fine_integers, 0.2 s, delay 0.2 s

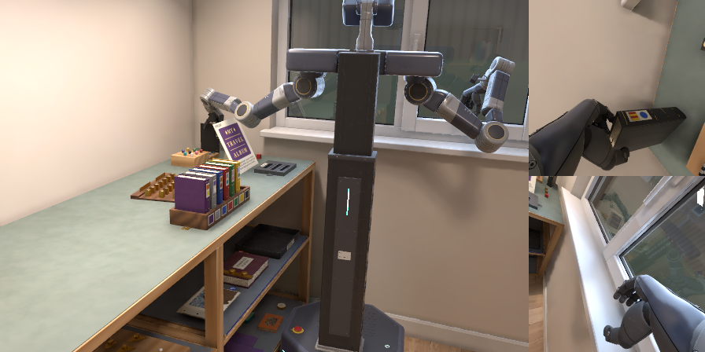R 323 -414 291, 14 0 -99, 78 62 11, 50, tips 15 14 124, 21 79 125, 4 79 125, -13 80 122, -27 82 109. L 445 781 137, 28 58 -76, -90 43 -1, 26, tips 15 -18 124, 15 -75 125, 6 -43 74, -10 -40 66, -22 -39 60. Base. Camera -1854 -176 590, 92 27 -28, 28 -96 2
32296,-41418,29073,13197,27114,895,4973,1452,1444,12397,2087,7889,12530,426,7944,12503,-1273,8036,12155,-2722,8201,10917,44480,78124,13696,-13419,21136,4837,2585,1468,-1842,12425,1511,-7520,12526,641,-4335,7427,-1004,-4029,6590,-2156,-3912,5964,0,0,0

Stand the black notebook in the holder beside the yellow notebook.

32293,-41430,29070,13196,27114,887,4992,1465,1412,12400,2081,7964,12496,428,7935,12475,-1276,8017,12152,-2729,8237,10877,44474,78118,13698,-13418,21143,4837,79,1470,-3151,12430,1511,-6176,12534,657,-4322,7364,-1008,-4044,6581,-2165,-3916,5918,0,-4,-1
